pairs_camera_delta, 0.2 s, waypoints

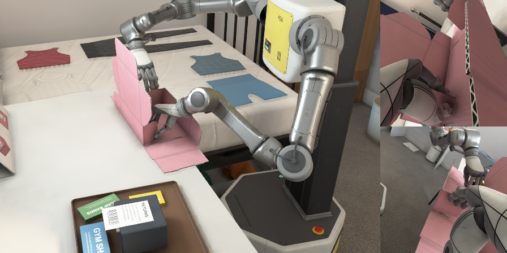R -166 -162 1729, 3 90 44, 39 39 -83, 104, tips 6 -31 123, 25 131 122, 7 131 123, -12 132 119. L -122 27 1480, -45 84 31, 73 54 -41, 0, tips 17 -44 133, 25 -57 135, 5 -57 135, -11 -59 130. Base. Camera 1578, 1 -86 -51

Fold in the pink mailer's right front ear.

R: position x=+39 y=+28 z=-28 rotation rx=+0.3 ry=+0.4 rz=+0.8 thumb thumb_x=+0 thumb_y=-1 thumb_z=-4 index index_x=+0 index_y=+4 index_z=-3 middle middle_x=+0 middle_y=+4 middle_z=-3 ring ring_x=+1 ring_y=+3 ring_z=-2 | L: position x=+0 y=+6 z=+4 rotation rx=+0.6 ry=+0.5 rz=-0.3 grip=+1 thumb thumb_x=-7 thumb_y=-26 thumb_z=-11 index index_x=-5 index_y=+20 index_z=-10 middle middle_x=+1 middle_y=+10 middle_z=-6 ring ring_x=+0 ring_y=+1 ring_z=+0 | base forward=+0 left=+0 turn_left=+0.0
